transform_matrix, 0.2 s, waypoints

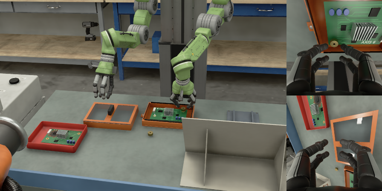R 535 -289 137, 46 -10 -88, -88 10 -47, 29, tips 19 -23 147, 18 22 146, -18 22 146, -18 -22 146. L 428 62 60, -34 0 -94, -3 -100 2, 30, tips 18 23 147, 18 -23 147, -18 -22 146, -18 23 147. Base. Camera 1821 212 917, -84 -20 -50, -21 98 -5
right matrix: -0.132 -0.880 0.457 0.535 -0.990 0.097 -0.099 -0.289 0.042 -0.465 -0.884 0.137; gripper: 0.029; thumb: 0.019 -0.023 0.147; index: 0.018 0.022 0.146; middle: -0.018 0.022 0.146; ring: -0.018 -0.022 0.146
left matrix: 0.939 -0.033 -0.342 0.428 -0.036 -0.999 -0.004 0.062 -0.342 0.016 -0.940 0.060; gripper: 0.030; thumb: 0.018 0.023 0.147; index: 0.018 -0.023 0.147; middle: -0.018 -0.022 0.146; ring: -0.018 0.023 0.147
base: 0.000 0.000 0.000

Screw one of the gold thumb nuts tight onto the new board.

right matrix: -0.132 -0.880 0.456 0.535 -0.990 0.097 -0.099 -0.288 0.043 -0.465 -0.884 0.137; thumb: 0.019 -0.022 0.147; middle: -0.018 0.022 0.147; ring: -0.018 -0.023 0.147
left matrix: 0.939 0.003 -0.344 0.428 0.002 -1.000 -0.005 0.062 -0.344 0.004 -0.939 0.050; ring: -0.018 0.022 0.147
